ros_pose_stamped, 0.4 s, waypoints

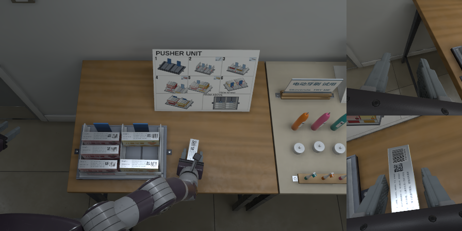R 445 -492 890, 78 -9 -62, -12 -99 -1, 56. L 474 219 977, 74 -27 -61, -35 -94 0, 45. Base. Camera 47 -440 2254, 38 3 -92, 7 -100 0
right_pose: {position: {x: 0.4452, y: -0.4916, z: 0.8899}, orientation: {x: 0.898, y: -0.053, z: 0.436, w: 0.023}}
right_gripper: {position: 0.0556}
left_pose: {position: {x: 0.4741, y: 0.2190, z: 0.9775}, orientation: {x: 0.884, y: -0.158, z: 0.433, w: 0.076}}
left_gripper: {position: 0.0453}
base: {forward: 0.0000, left: 0.0000, turn_left: 0.000}

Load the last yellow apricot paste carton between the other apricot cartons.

right_pose: {position: {x: 0.4451, y: -0.4916, z: 0.8896}, orientation: {x: 0.898, y: -0.053, z: 0.436, w: 0.023}}
right_gripper: {position: 0.0476}
left_pose: {position: {x: 0.4741, y: 0.2189, z: 0.9775}, orientation: {x: 0.884, y: -0.158, z: 0.434, w: 0.076}}
base: {forward: 0.0001, left: -0.0002, turn_left: 0.000}
